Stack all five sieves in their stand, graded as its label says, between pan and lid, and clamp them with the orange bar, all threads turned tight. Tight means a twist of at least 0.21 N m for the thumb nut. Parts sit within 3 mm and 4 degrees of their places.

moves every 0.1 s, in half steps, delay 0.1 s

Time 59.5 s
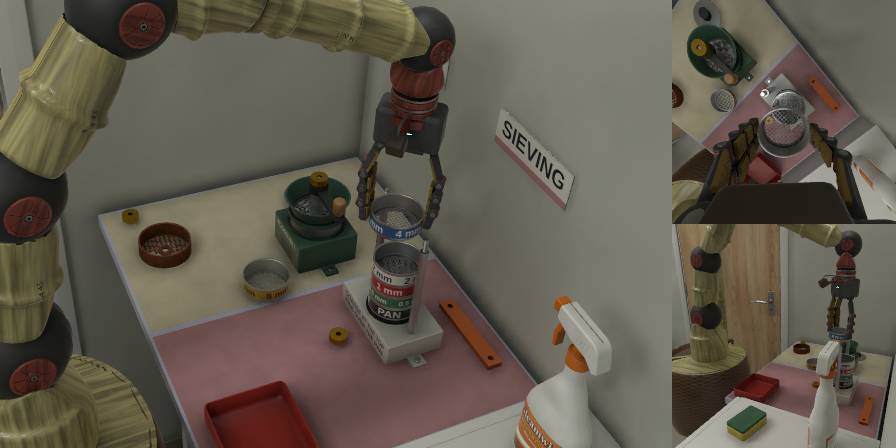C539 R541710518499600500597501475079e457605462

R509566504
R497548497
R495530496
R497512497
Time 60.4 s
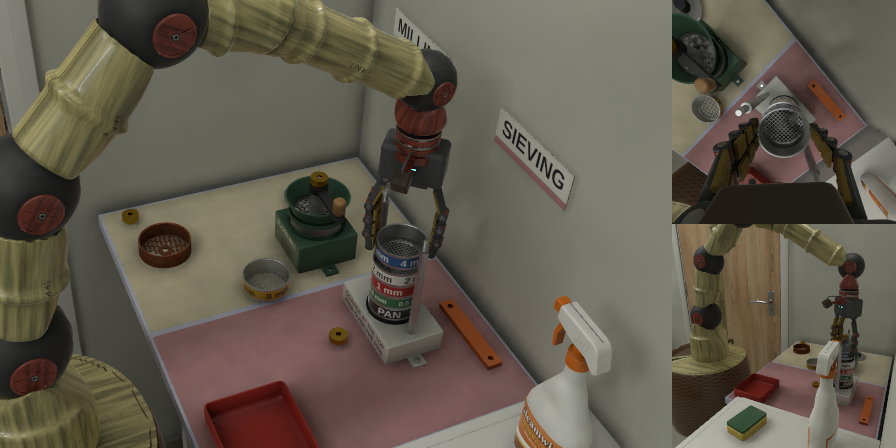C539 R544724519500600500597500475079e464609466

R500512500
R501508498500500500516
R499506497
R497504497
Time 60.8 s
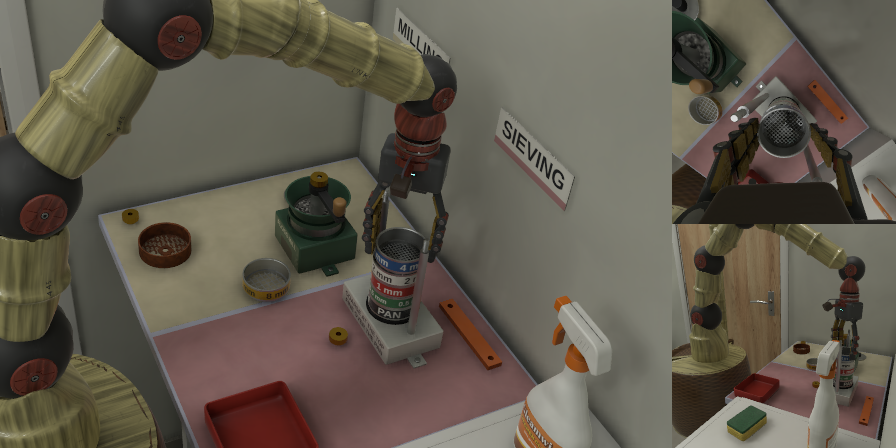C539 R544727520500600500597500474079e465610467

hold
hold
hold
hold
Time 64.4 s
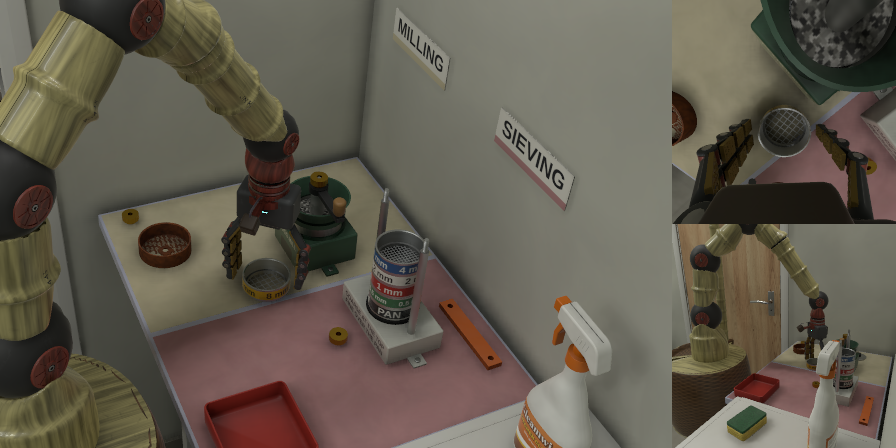C539 R491762536500600500597500475097e451614479

hold
R499498497
hold
hold
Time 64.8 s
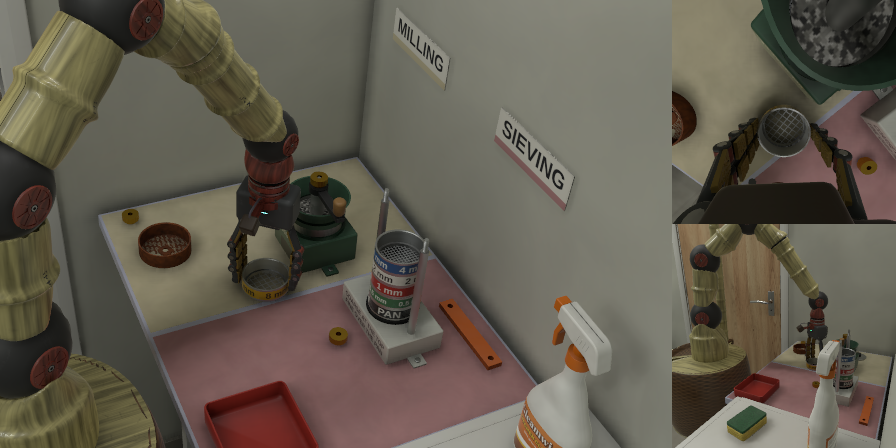C539 R491761536500600500597500475079e451614479

R499480497
R501458498
R503430497
R507414490
R519400482
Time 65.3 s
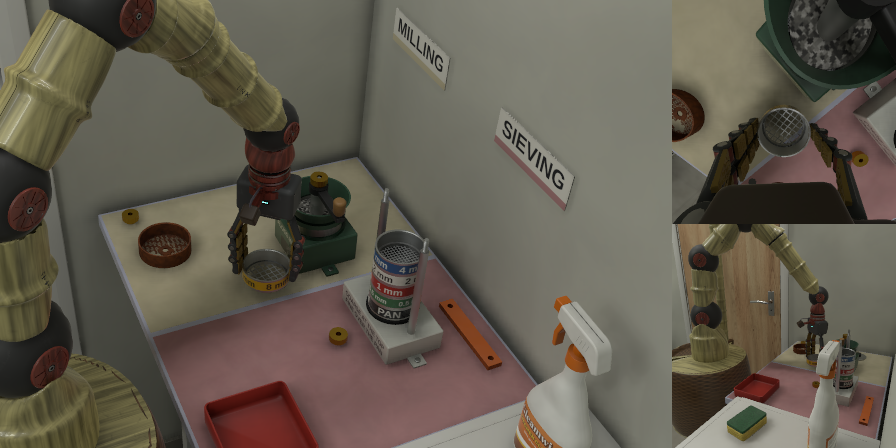C539 R492754536500600500597500475079e448611475

R532396472500502500500
R547402462
R560412452
R573426442
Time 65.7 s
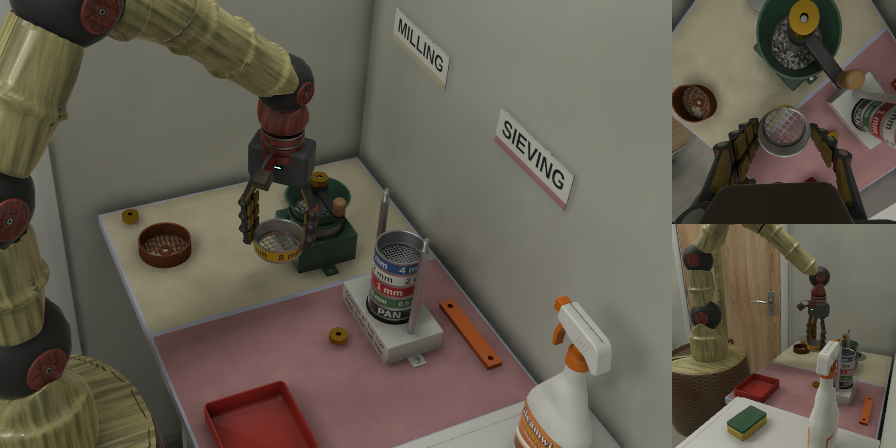C539 R498734531500600501597500475079e443604464

R581436439
R587444440
R589446445
R596446459
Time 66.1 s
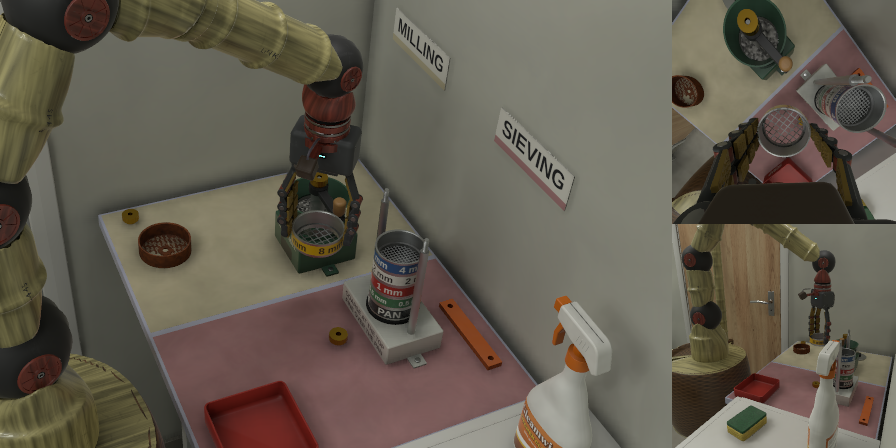C539 R514720520499600501597501475079e444602458

R600446476
R601454504
R594470525
R565508526
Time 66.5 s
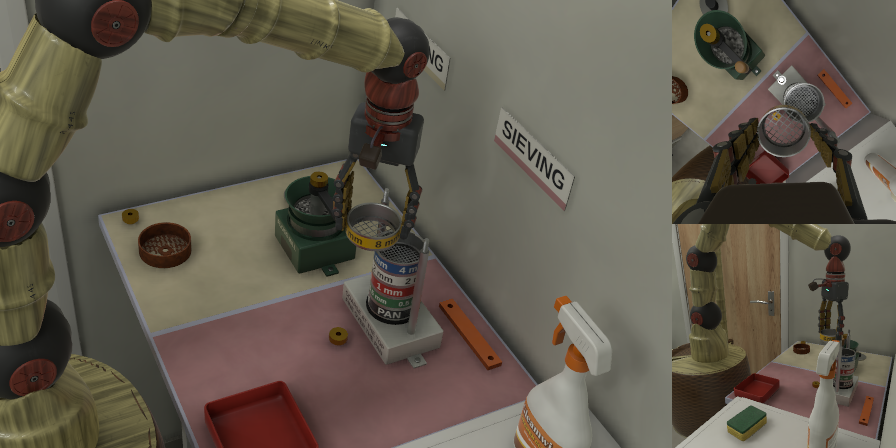C539 R534710515499600500597501475079e453604459

R533540514
R507544503
R499530497
R497516497
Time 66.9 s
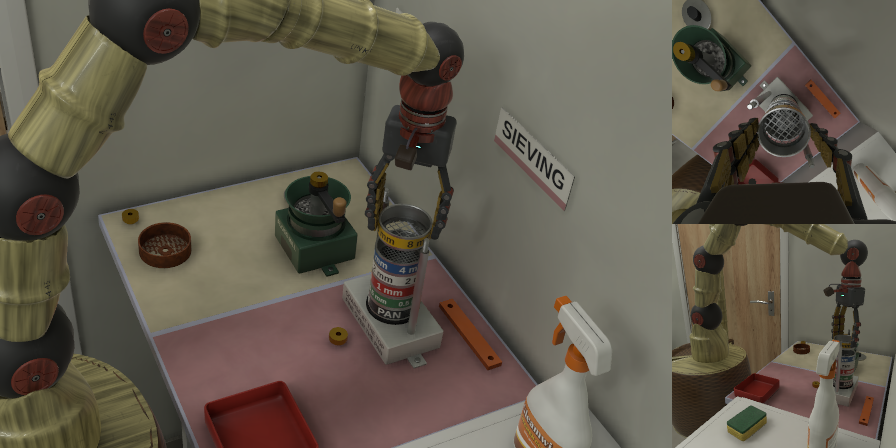C539 R544715519500600500597500474079e461608465

hold
hold
hold
R501502498
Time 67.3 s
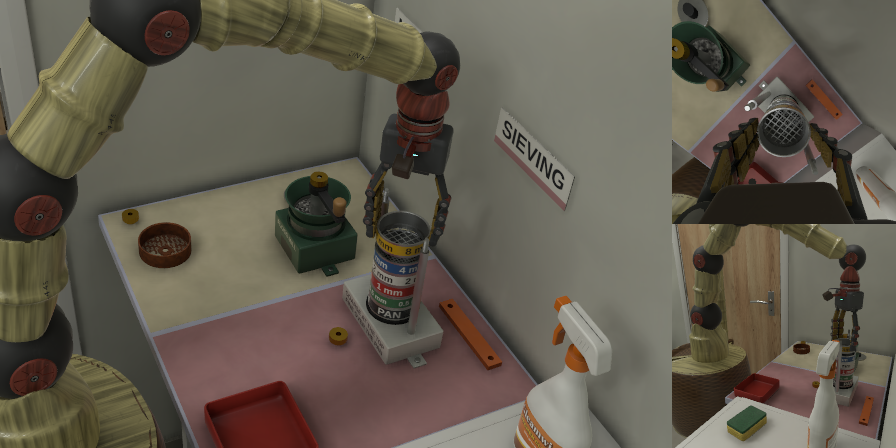C539 R543718519500600500597500474079e462608465

R501508498
R499512497
R499510497500500500517
R499506497
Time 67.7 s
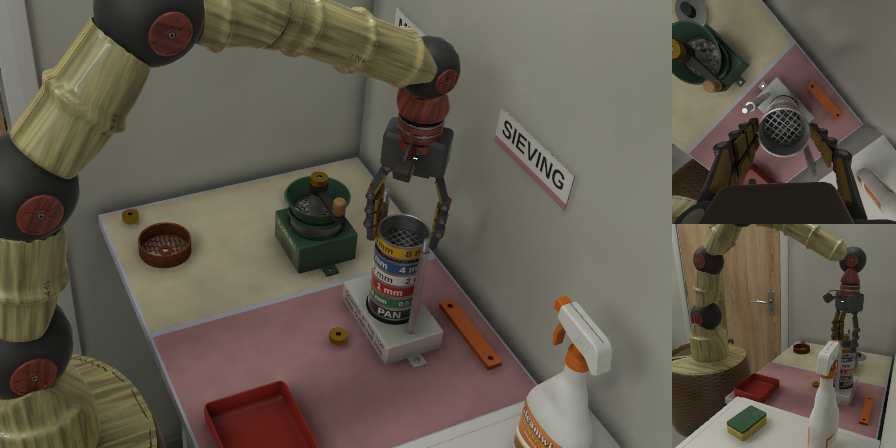C539 R544720520500600500597500474079e463609465

R499504497
hold
hold
hold
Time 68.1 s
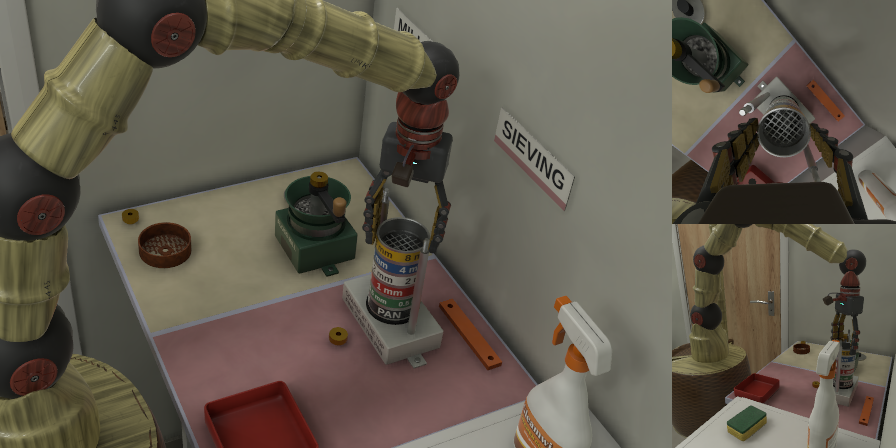C539 R544722520500600500597500474083e463609466

hold
hold
hold
R499478497
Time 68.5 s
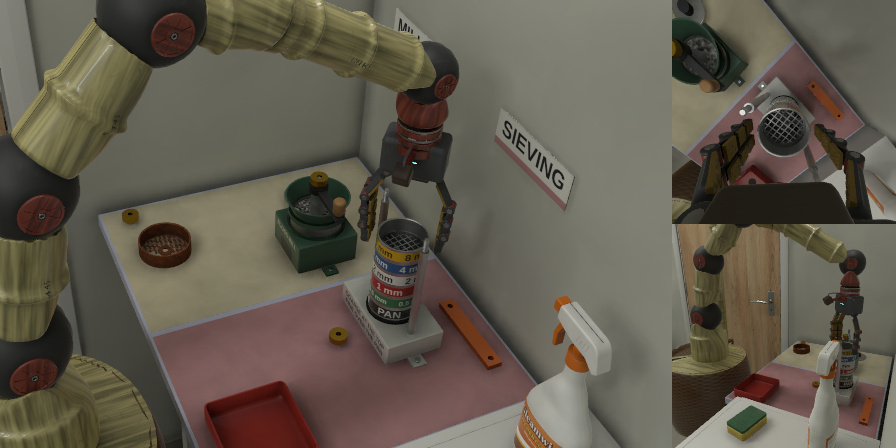C539 R544721520500600500597500474096e463609466

R499456497
R498432499
R494418504500500500460
R486408522500500500460
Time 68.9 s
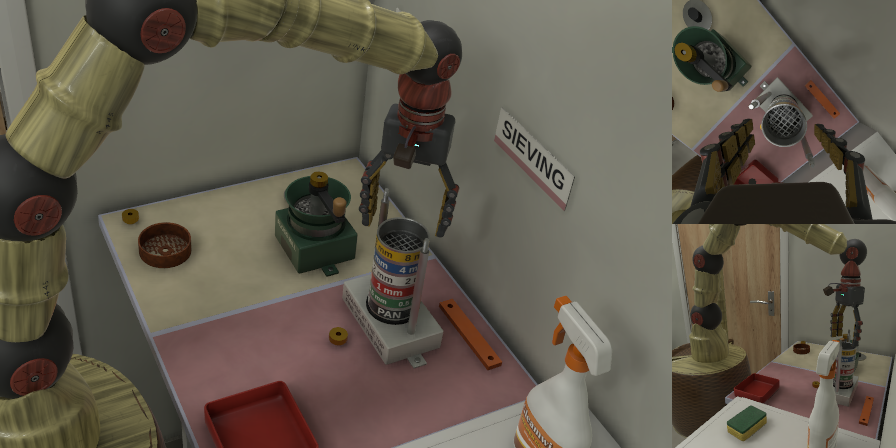C539 R543712520500600500597500475096e461607464

R475408542500500500460
R461432564
R452464582502500501460
R447500593501500503465
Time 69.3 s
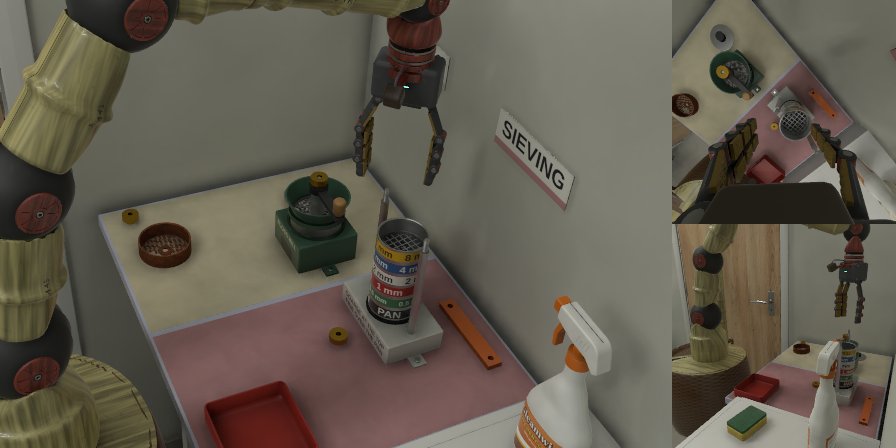C539 R537696530501600500597499475081e456605465

R447522593
R448536591
R447542586
R448548584
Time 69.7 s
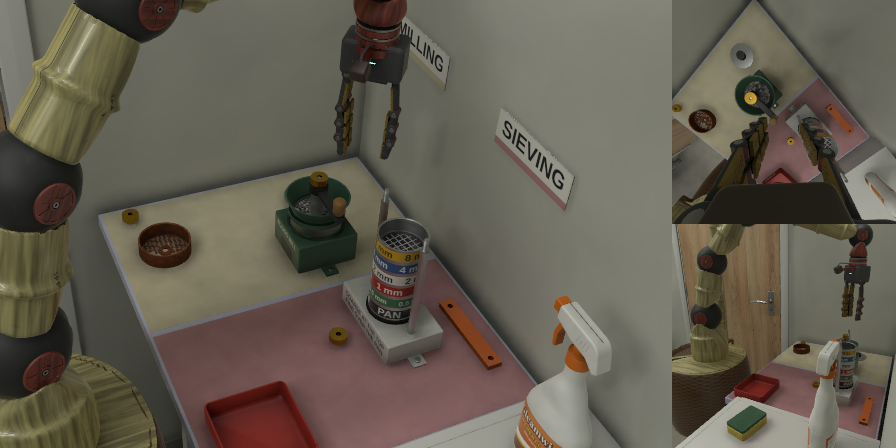C539 R526701550500600499597500474050e456607474

R449550583
R453554584503498499500
R454558582
R459562580
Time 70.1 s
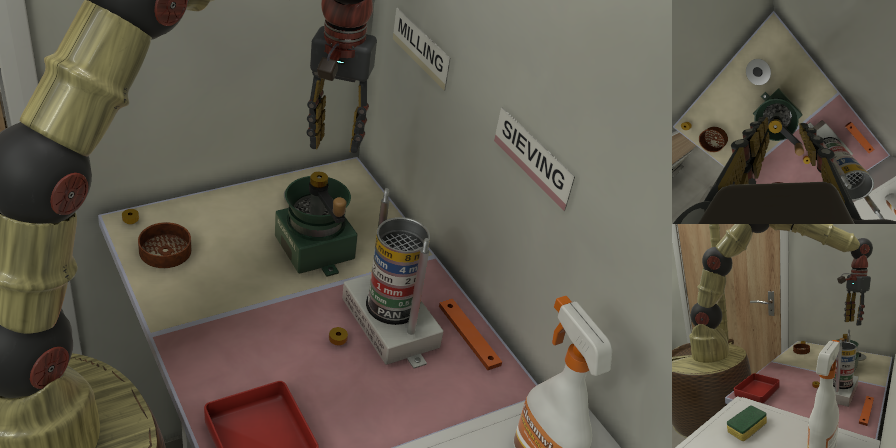C539 R516713568500600500597500475050e456612484

R462566577502500501500
R468574573
R472580569
R478584560
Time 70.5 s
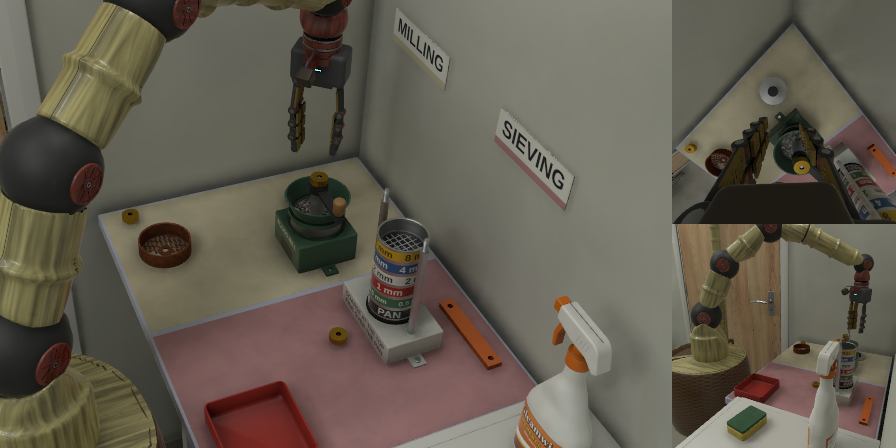C539 R508727585500600499597500475050e458621497

R487586551
R496578535
R503562523
R503540512
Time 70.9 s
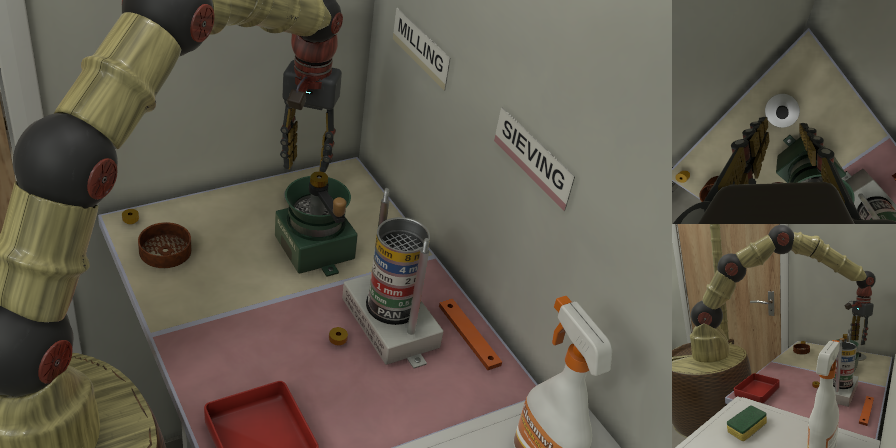C539 R505745595500600499597500475050e460631509

R502524505
R500510500
hold
hold
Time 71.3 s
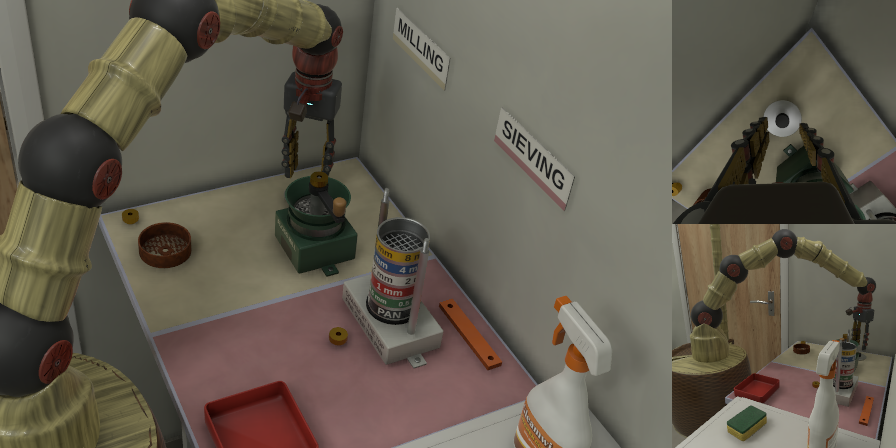C539 R506750597500600500597500475050e461635512

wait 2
R496512500
R493530501
R494542499
R498540499500500500472
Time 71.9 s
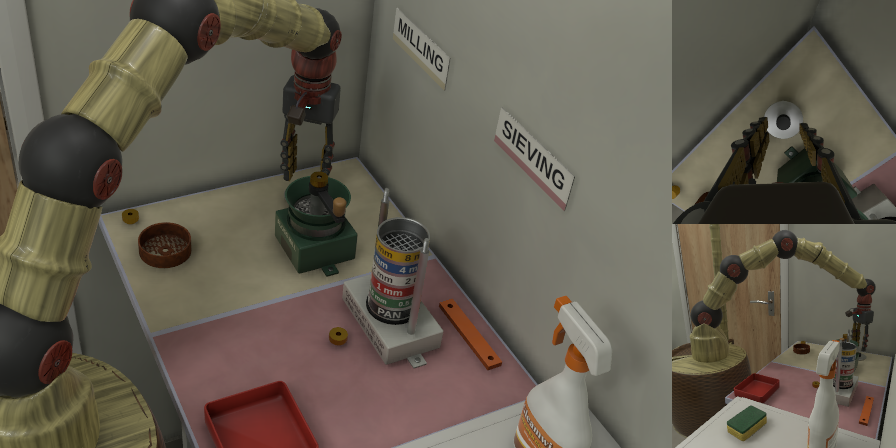C539 R505753597500600500597500475050e462636513

R499530497
R499518497
R499504497
hold
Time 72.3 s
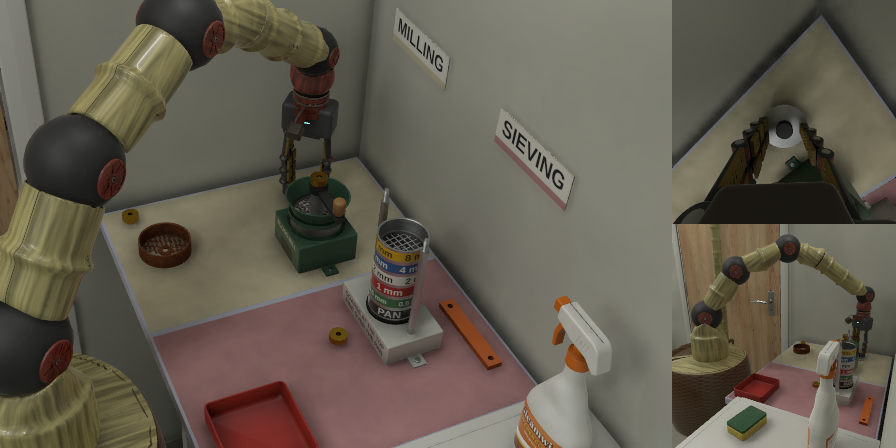C539 R505761598500600500597500475050e463640515

hold
hold
hold
hold
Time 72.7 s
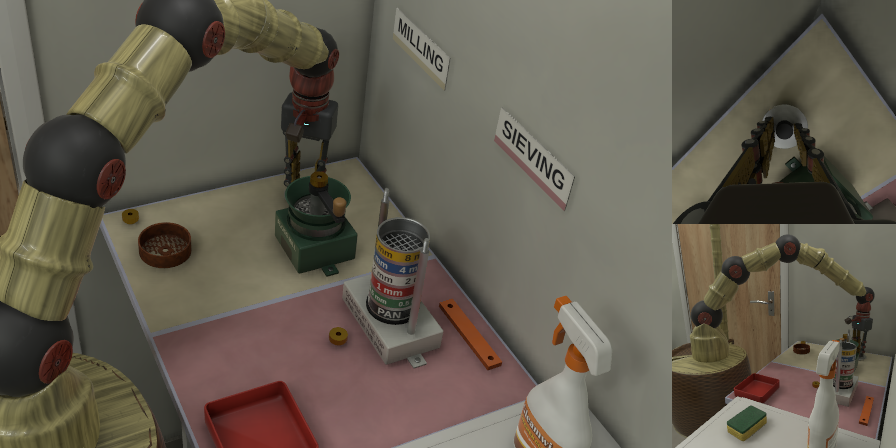C539 R505761598500600500597500475027e463640515

hold
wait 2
R498494495
hold
hold
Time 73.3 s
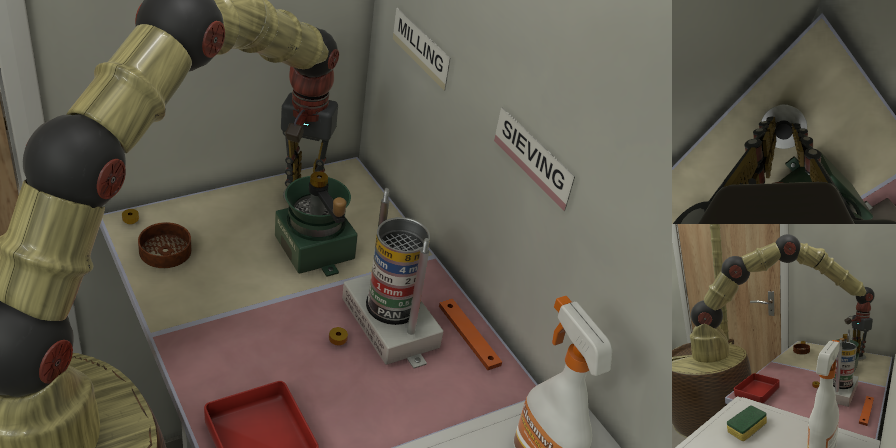C539 R505761597500600500597500475026e463640515

hold
R501478498
R501456498
R500428496
R500412491
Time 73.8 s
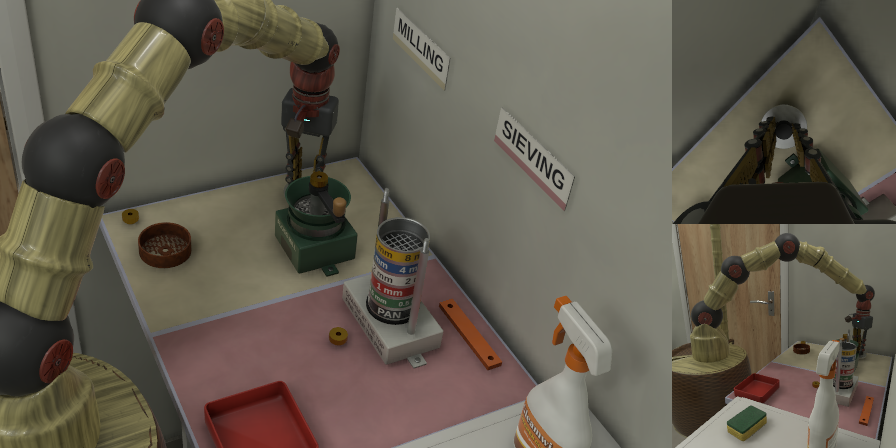C539 R505757597500600500597500475026e462638514

R505396483
R511388474
R519388462
R524392449
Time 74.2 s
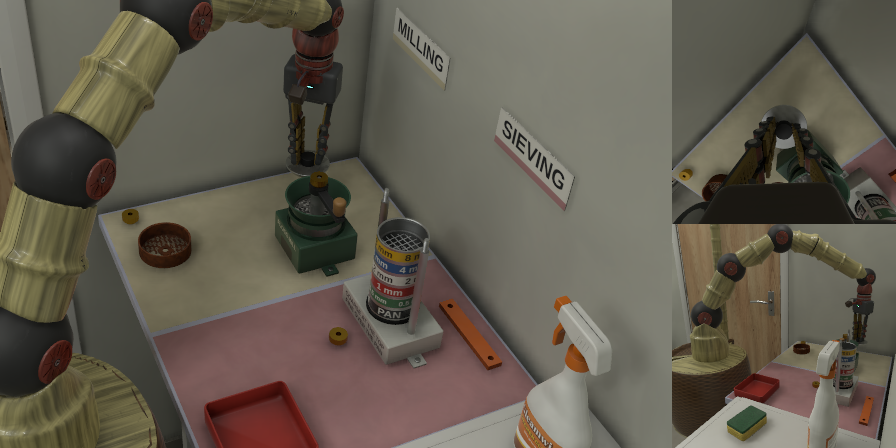C539 R506737594500600500597500475026e459629507

R530402437
R534410427
R538422416
R542432409
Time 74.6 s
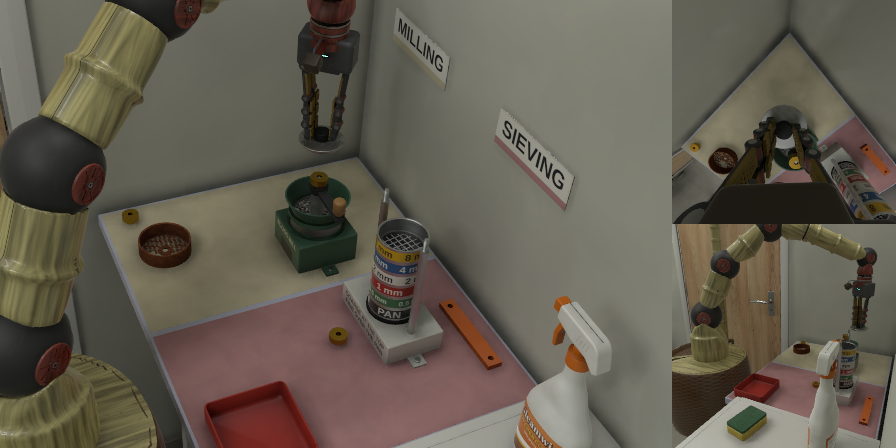C539 R512717583500600501597500475026e458619495

R544442404
R546452400
R548458399
R549460397
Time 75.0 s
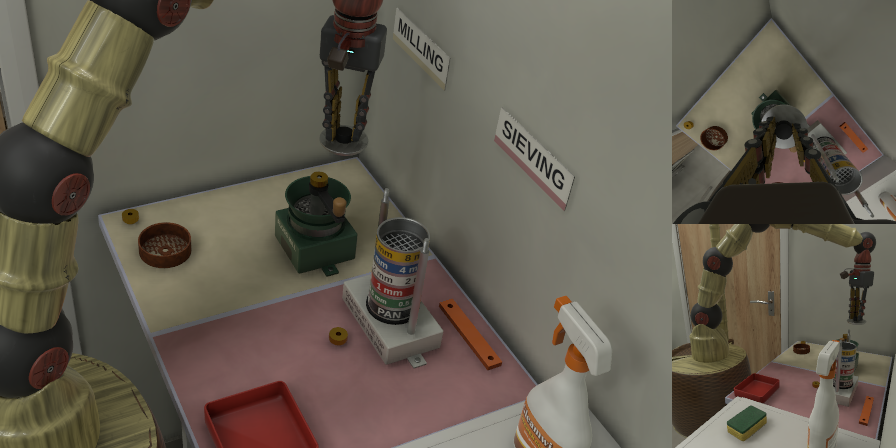C539 R521705564500600501597501475026e457611482

R547462396
R548466394
R548474394
R550486395
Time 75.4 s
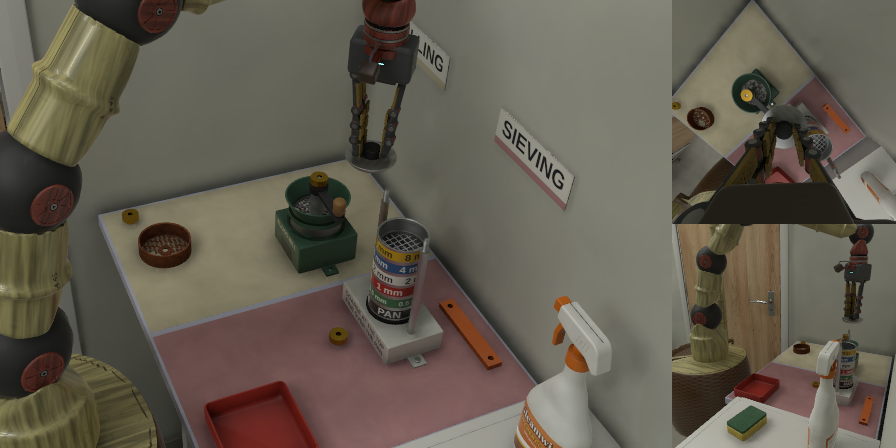C539 R532697543500600501597501475026e457607471

R547510401
R543536412
R525556441
R513560471
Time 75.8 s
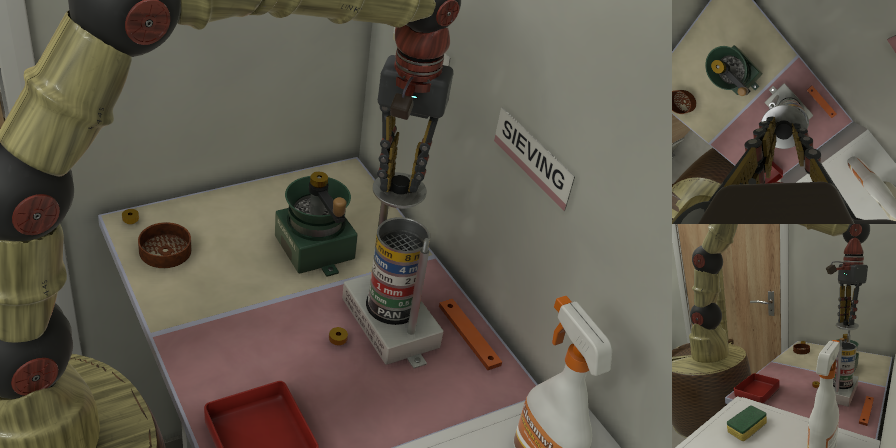C539 R542699523499600501597501475026e458605463

R502550490
R499532497
R496514498
hold
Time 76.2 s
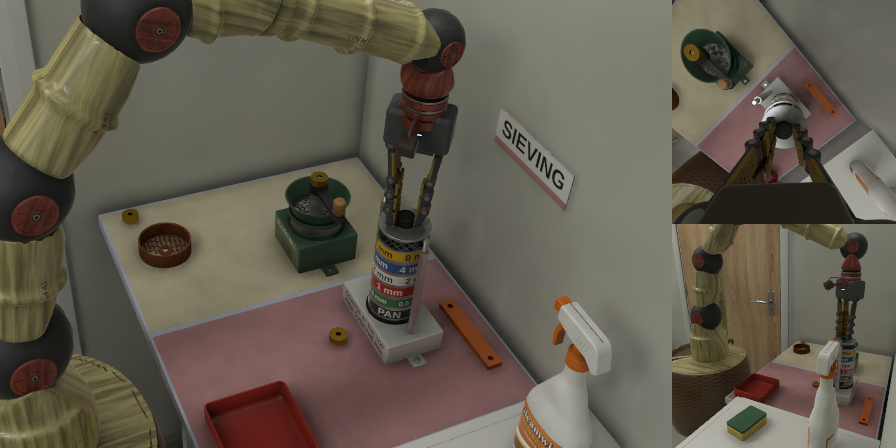C539 R544710519500600500597500475026e460607464

hold
hold
R502504501
R502510501
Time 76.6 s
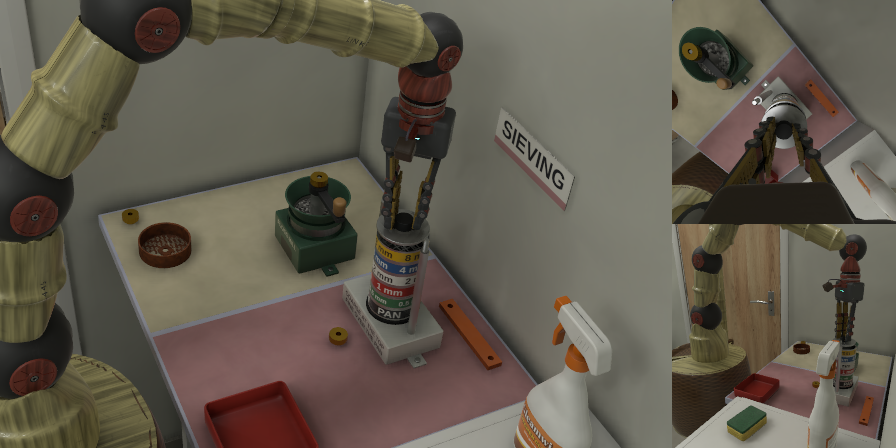C539 R543711519500600500597500475026e460607464

R500512500
R499510497500500500517
R497506497
R499502497
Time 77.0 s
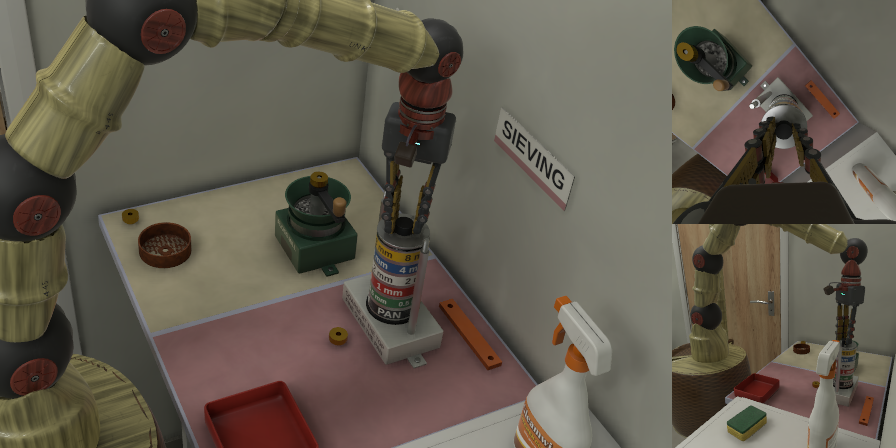C539 R543714520500600500597500475026e461608464

hold
hold
R500498496
hold
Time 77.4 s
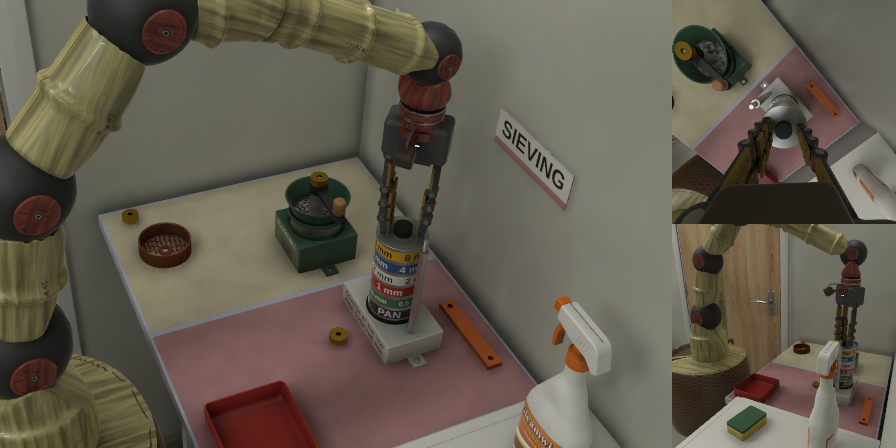C539 R543714520500600500597500475043e461608465

hold
hold
R499478497
R499456497
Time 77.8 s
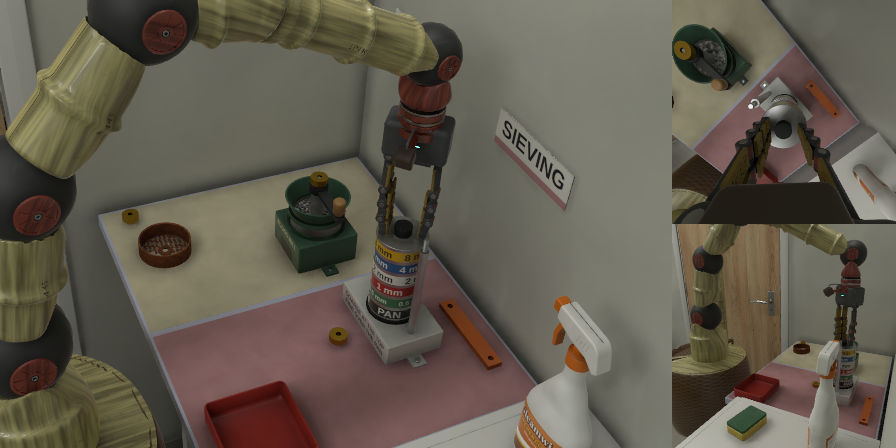C539 R543714519500600500597500475043e461608465

R499432497
R499418497
R499400497
R499390497
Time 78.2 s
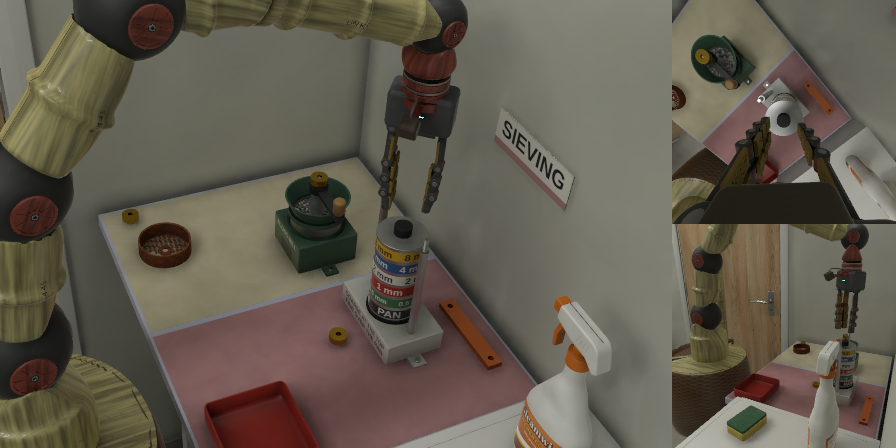C539 R543700520500600500597500475043e459606463

R495386496
R486390496500500500497
R466402494500498500500
R448426490500492500500
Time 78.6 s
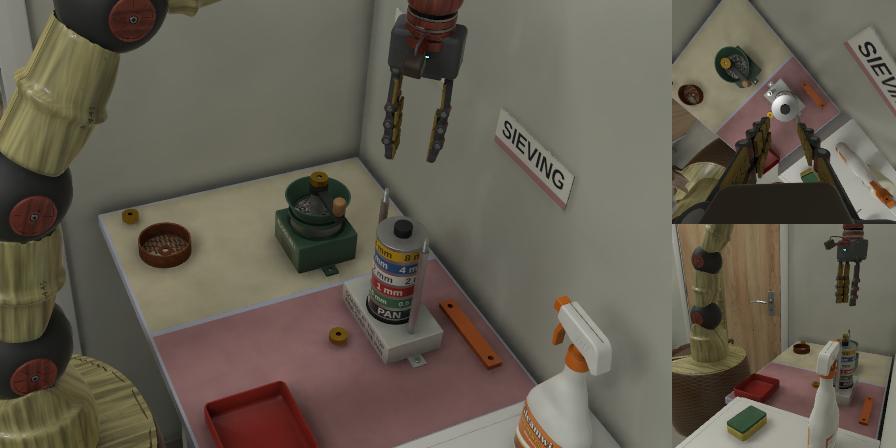C539 R542677519500600500597500475043e455602460

R449486482500484500500
R468546478501476498500
R515578476502472501500
R559576475502468501500
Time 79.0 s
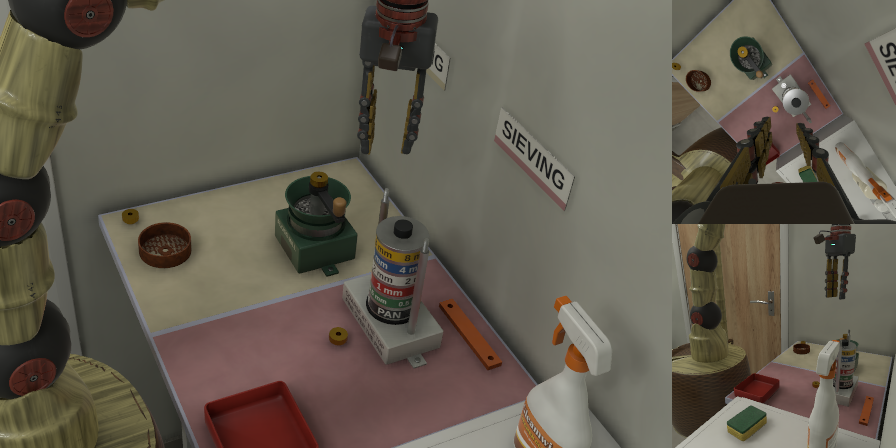C539 R533678516501600500599499489040e447600456

R586570476501466498500
R591562476500466496500
R588556477500466496500
R585558480502466496500
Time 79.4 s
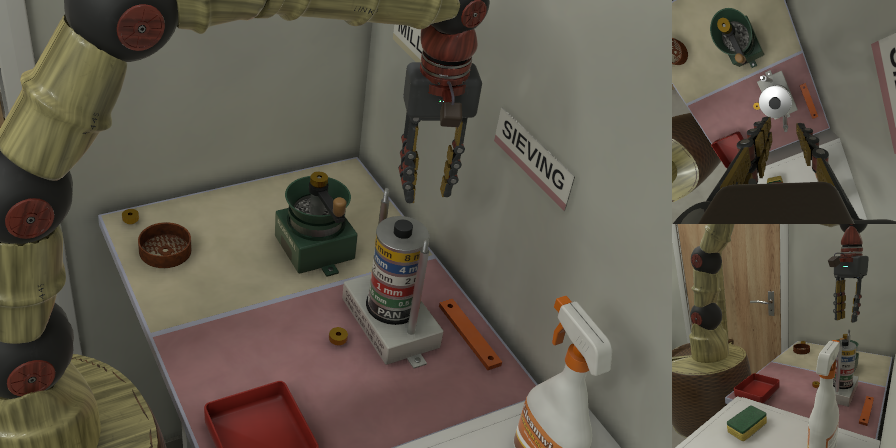C539 R551693512502600501599498513040e457604459

R583570486502466496500
R575580489500468496500
R563590495501472494500
R550594500501476494500
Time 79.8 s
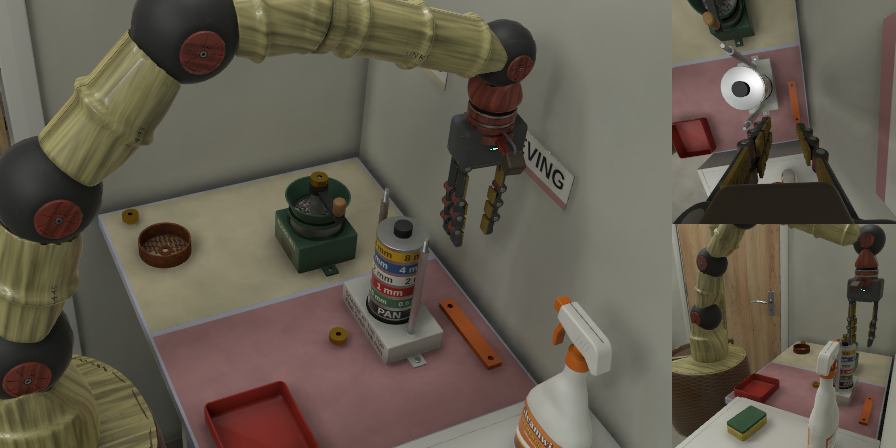C539 R568709510503600502593497536040e472611463

R535600504502486496500
R525604507
R515604511
R507598514
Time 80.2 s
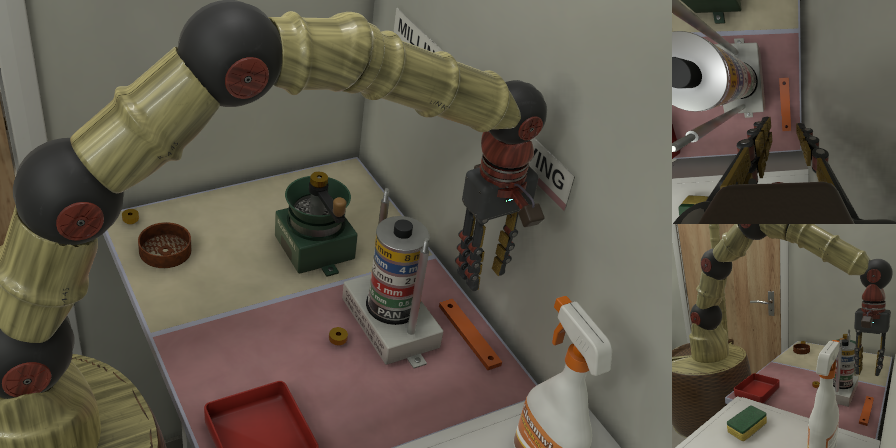C539 R575731511504600502590496544040e483620467

R498582514
R494564513
R494542508
R496526505
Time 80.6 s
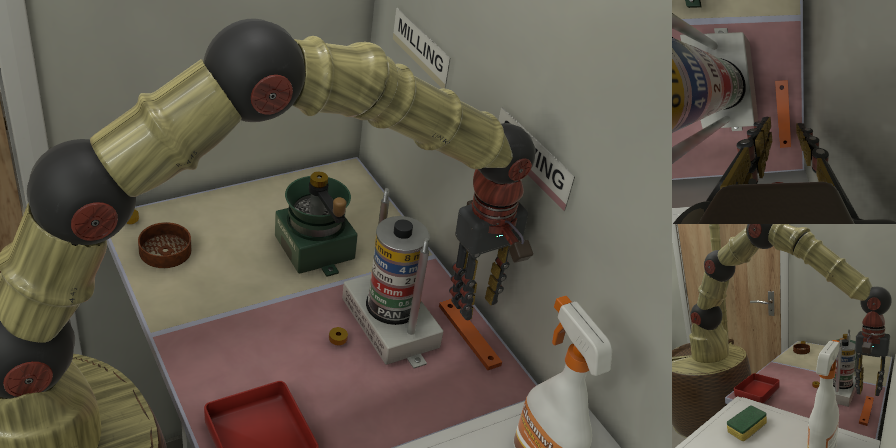C539 R575747514504600502590495543040e488627470

hold
hold
R498496499
hold
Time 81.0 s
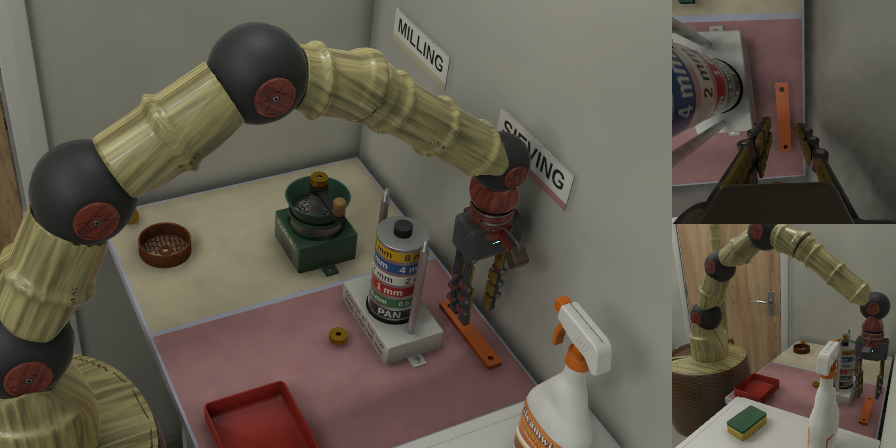C539 R575750514504600503590495543040e489628471

hold
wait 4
R500518500500498500500
R502540501
R502554501
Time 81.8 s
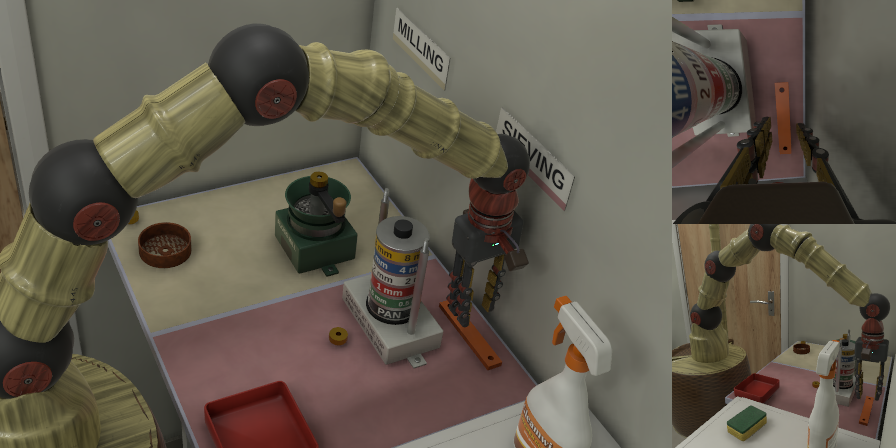C539 R575753514504600503590495544040e490629472

R503548499501500498479
R497536497
R497522497
R498506499
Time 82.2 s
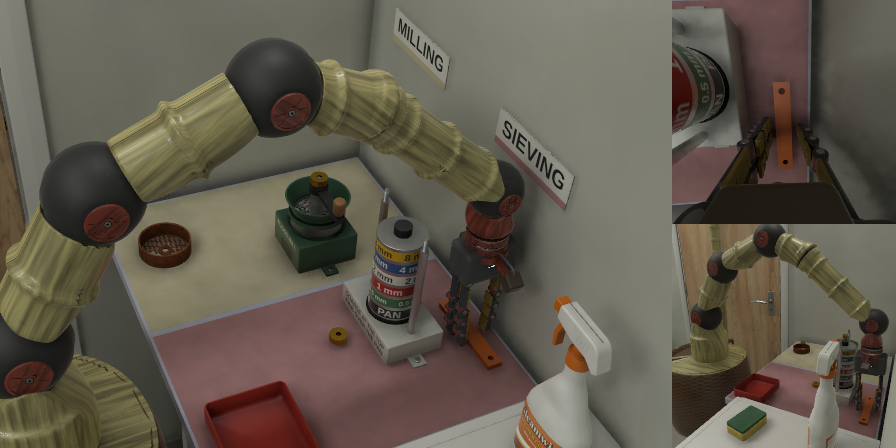C539 R575763515505600503590495544040e493633473

hold
hold
hold
hold
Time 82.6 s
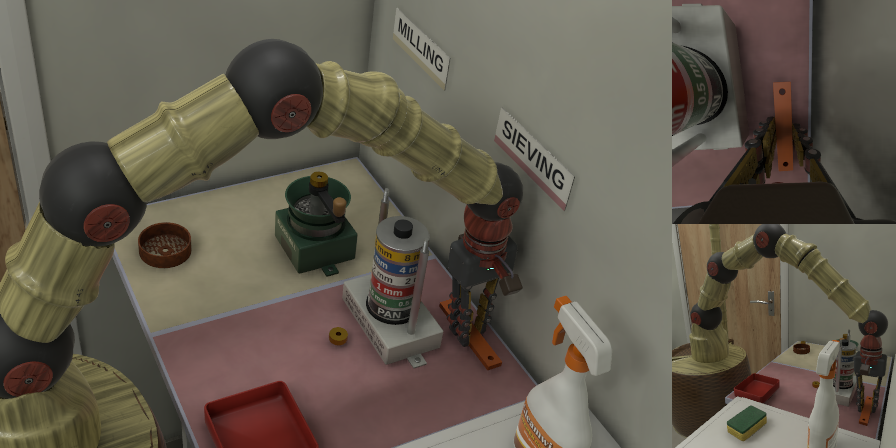C539 R575763515505600503590494544026e494634474

hold
R499480497
R499460497
R498436499
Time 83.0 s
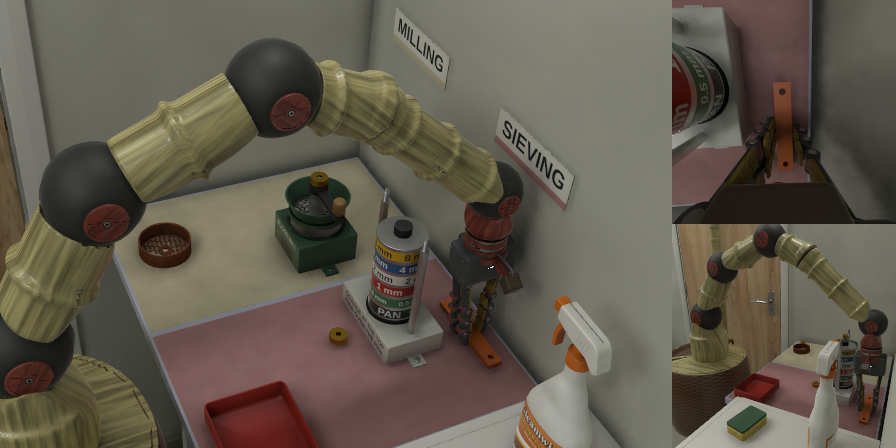C539 R575762515505600503590494544025e493634473

R498420499
R498406499
R496396498
R492394499
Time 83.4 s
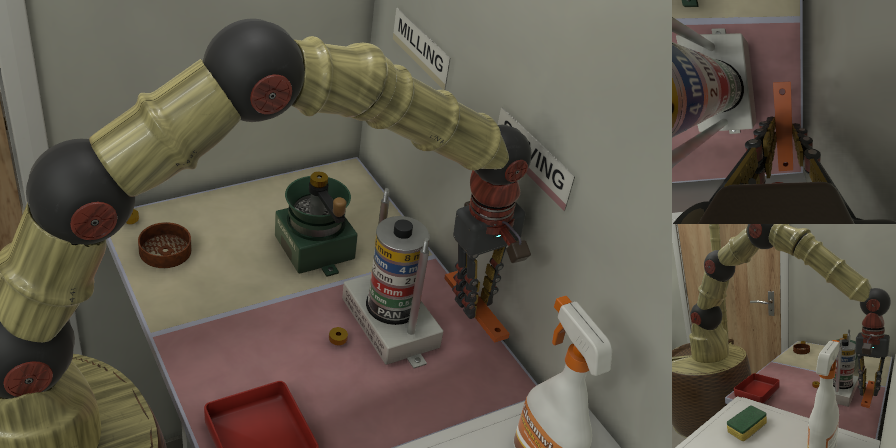C539 R575745515505600503590494544025e488627471

R489394500
R482394501
R474396504
R461400505
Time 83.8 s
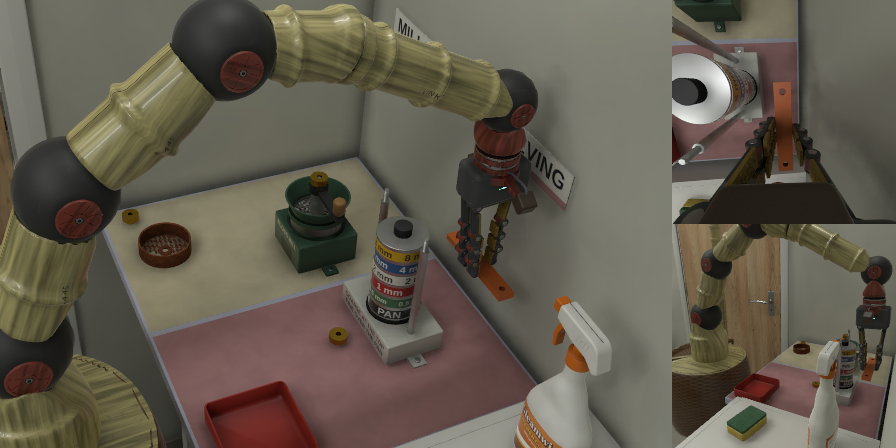C539 R572723515505600503590494544025e481619468

R449410506
R433424508
R417442510
R410456511
